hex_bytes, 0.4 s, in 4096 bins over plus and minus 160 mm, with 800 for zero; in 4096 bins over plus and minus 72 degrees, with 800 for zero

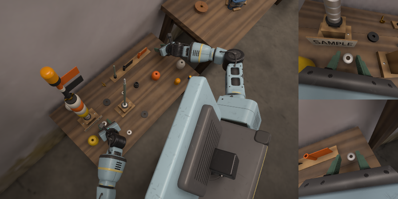R 204 1040 725, -43 72 55, 79 0 61, 45. L -130 1081 195, -43 71 56, 80 1 60, 47. Base. Camera 1698, 12 94 31, 99 -13 0

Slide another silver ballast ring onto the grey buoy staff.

800800800800800800967800800800800800800CA1800800800
